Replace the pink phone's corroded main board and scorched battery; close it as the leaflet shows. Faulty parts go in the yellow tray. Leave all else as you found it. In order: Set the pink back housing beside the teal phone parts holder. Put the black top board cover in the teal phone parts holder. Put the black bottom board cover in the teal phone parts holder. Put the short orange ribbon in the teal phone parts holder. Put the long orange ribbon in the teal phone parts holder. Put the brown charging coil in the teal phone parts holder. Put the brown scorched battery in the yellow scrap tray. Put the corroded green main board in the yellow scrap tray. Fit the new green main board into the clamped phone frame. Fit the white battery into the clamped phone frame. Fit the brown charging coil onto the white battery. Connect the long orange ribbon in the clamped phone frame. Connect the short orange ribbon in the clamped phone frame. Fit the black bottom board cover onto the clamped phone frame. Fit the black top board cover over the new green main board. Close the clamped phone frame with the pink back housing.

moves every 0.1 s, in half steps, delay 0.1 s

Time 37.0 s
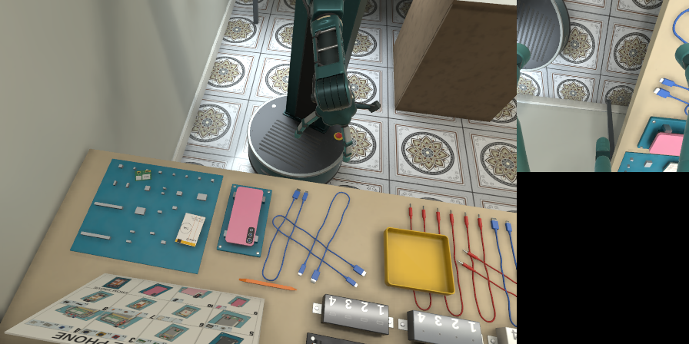C561 R540681380500600500446500416148t500416653i573542653m427542653e532605428

hold
R501500498498498499500
R500500496496496500500
R502498492491492500500
R501496489488486498500
R503494486483482498500
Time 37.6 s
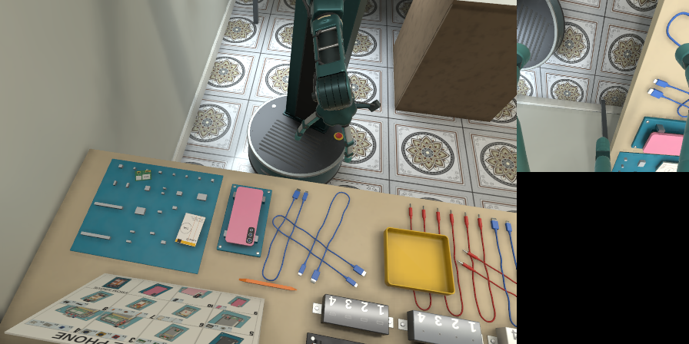C561 R541681378500600496450496414148t500416653i573542653m427542653e532605429

R504492479480478499500
R505488478476474499500
R504482475474472498500
R507478474473470500500
R508474475475470501500
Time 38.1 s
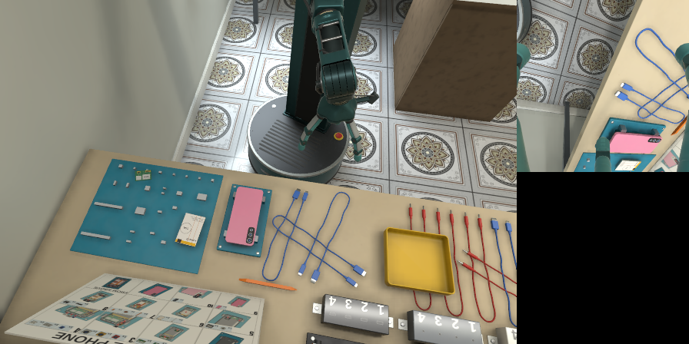C561 R542677372505597477470479407148t500416653i573542653m427542653e533609434

R507472477475470501500
R507468477474468502500
R508466480476468503500
R510464480478468504500
R509462482477468506500
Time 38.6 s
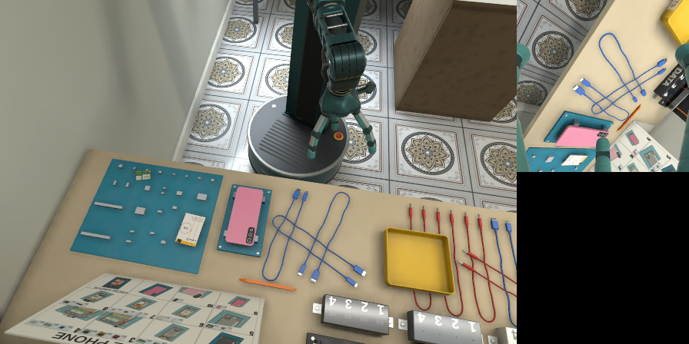C561 R544669366513590458497458409148t500416653i573542653m427542653e534612439

R508460484477468506500
R509458487478468507500
R509456487480468508500
R509456491479466510500
R508456493481466510500
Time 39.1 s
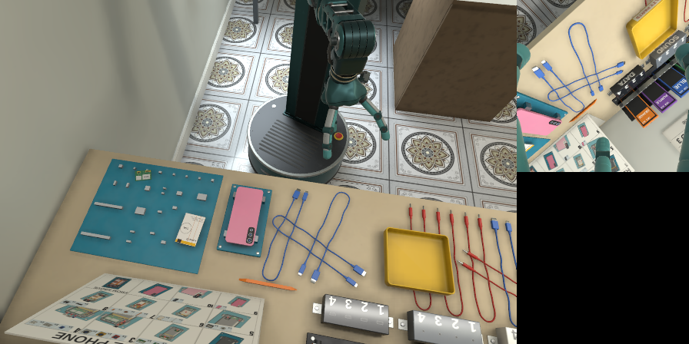C561 R547658361521582446525442422148t500416653i573542653m427542653e534614443

R509458496482466513500
R508458497482468513500
R507458499484468514500
R506460501485466515500
R504462505486466518500
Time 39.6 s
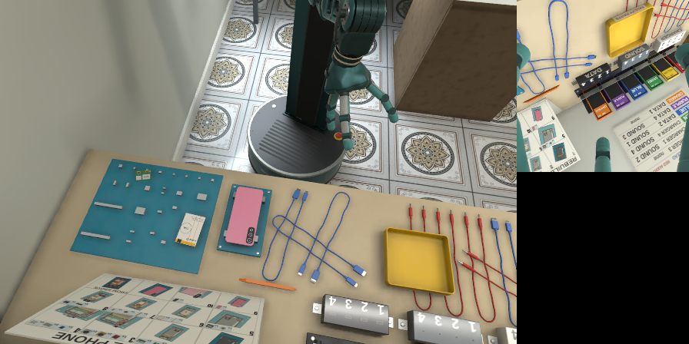C561 R549647360529576442553437444148t500416653i573542653m427542653e535615445

R501462507486466518500
R500464509488468519500
R500466509492468520500
R498470512493468523500
R497472514494468524500
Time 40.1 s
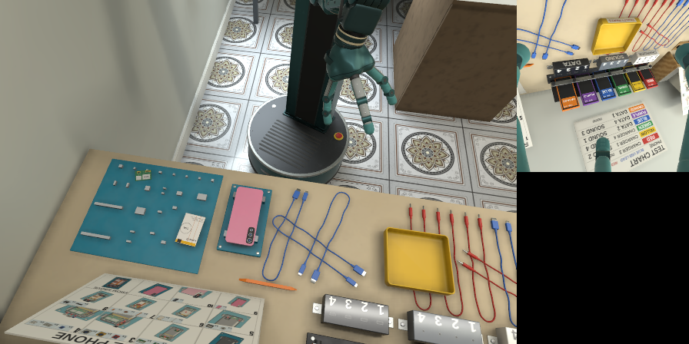C561 R549637363533576444577444470148t500416653i573542653m427542653e536616447

R494476517497468523500
R491478518499470524500
R490480520501470525500
R489484521502470526500
R486486522504470527500
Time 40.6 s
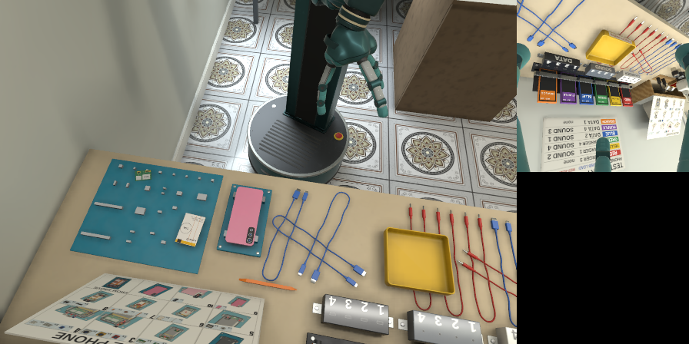C561 R547632368530582452593463495148t500416653i573542653m427542653e537616447

R483488525506472528500
R480492526508474529500
R478494525509474530500
R477494527512474529500
R476494528515476528500
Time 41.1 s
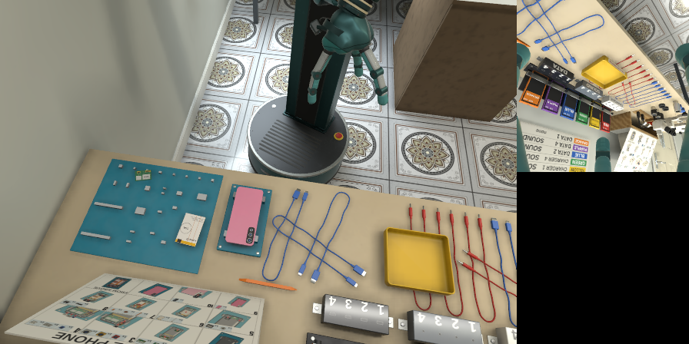C561 R542629374518592465598487517148t500416653i573542653m427542653e539616448

R474496529517478529500
R472496528517478529500
R475496527518480527500
R478496525516484522500
R483498520514488516500
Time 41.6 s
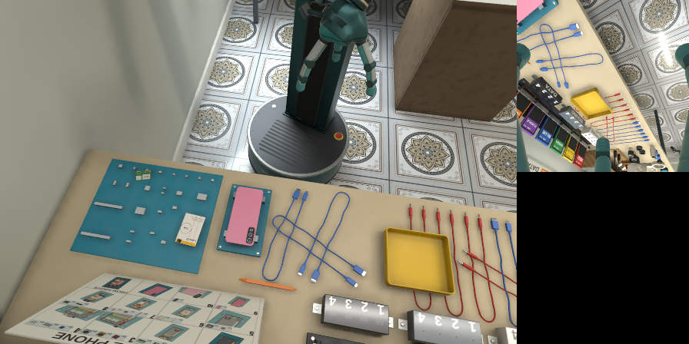C561 R535628382501598481593506535148t500416653i573542653m427542653e540616448

R486498513510490512500
R492498507505494507500
hold
hold
hold
B504500498
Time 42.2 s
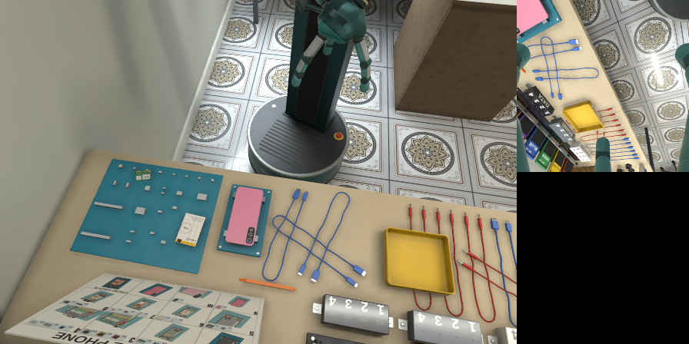C561 R532628385494599487590511541148t500416653i573542653m427542653e540616448

B513500492
B526500484
B539499475
R491506491 B550499468
B558498463
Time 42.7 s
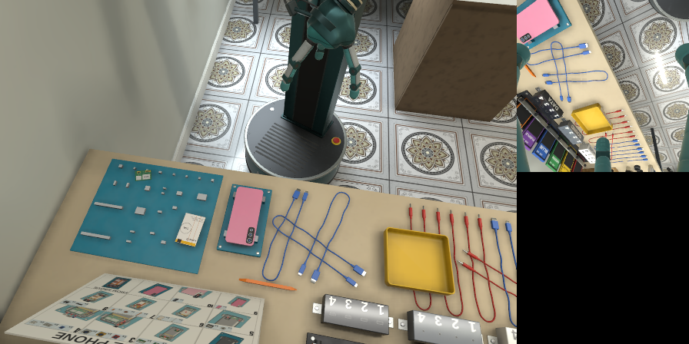C561 R524627379493599487592511537148t500416653i573542653m427542653e533616440

B564498460
B567497458
B567497459
B563498462
B557498467
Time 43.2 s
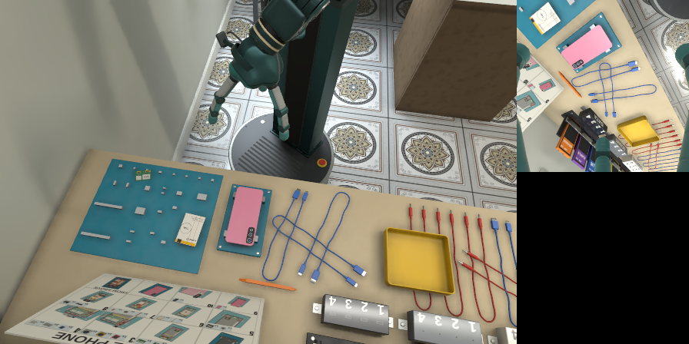C561 R486628356492599488597511524148t500416653i573542653m427542653e505616416

B548499470
B538499476
B525499485
B511500493
hold
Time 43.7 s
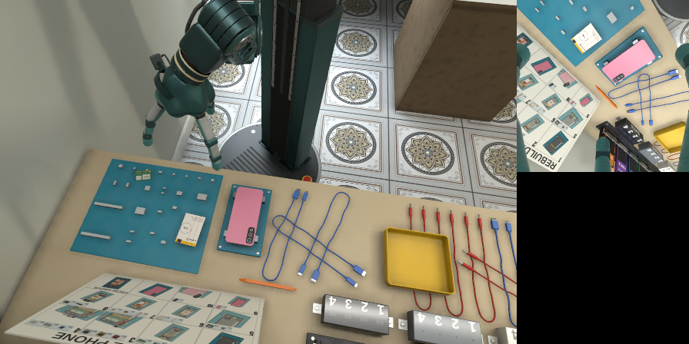C561 R458628343491599489598510514148t500416653i573542653m427542653e484616402

R509496505
hold
hold
hold
hold
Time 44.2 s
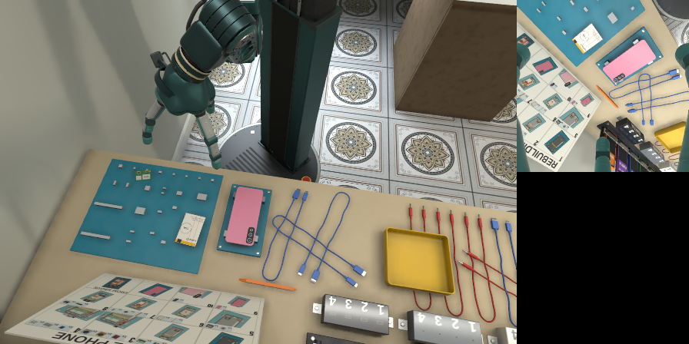C561 R459628343491599489598511514148t500416653i573542653m427542653e484616401

hold
hold
hold
R500506500
R498516499e500516500
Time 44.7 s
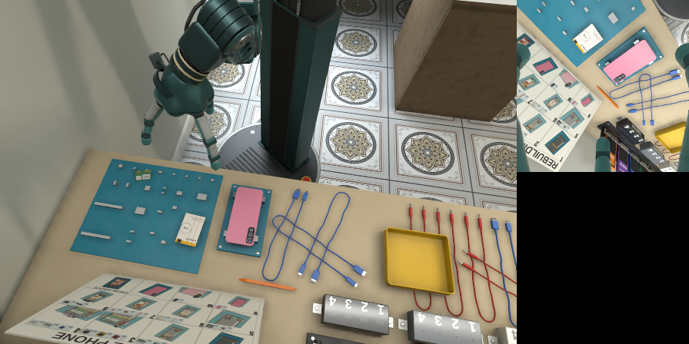C561 R459628343491599489598511514148t500416653i573542653m427542653e484616401

R498528499e501530498
R500538500e501542498
R500548500e501544503
R500556500e501548507
R500550500e500546504
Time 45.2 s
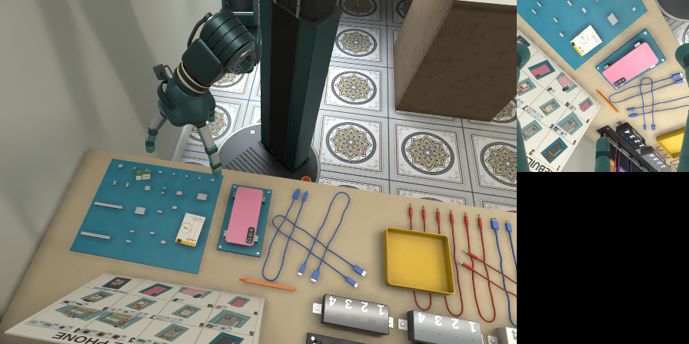C561 R459636343491599489598511514148t500416653i573542653m427542653e484624402

R500544500e500544500
R500542500e500544500
R500544500e500544500
R500544500e500544500
R500544500e500544500
